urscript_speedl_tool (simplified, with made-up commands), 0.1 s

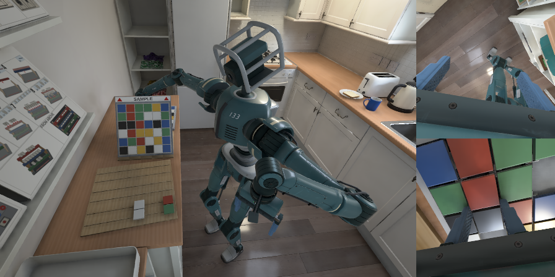R -424 840 1254, 1 100 1, -7 -1 100, 46. L 165 580 340, 0 100 0, -76 0 64, 110. Base. Camera 876, 2 62 78, 100 -4 0

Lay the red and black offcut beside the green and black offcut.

right: speedl(in_tool([0.000, 0.000, 0.000, 0.00, 0.00, 0.00]), a=5)
right: rq_move(113)
left: speedl(in_tool([0.000, 0.000, 0.000, 0.00, 0.00, 0.00]), a=5)
left: rq_move(0)
set_base([0.000, 0.000, 0.00])
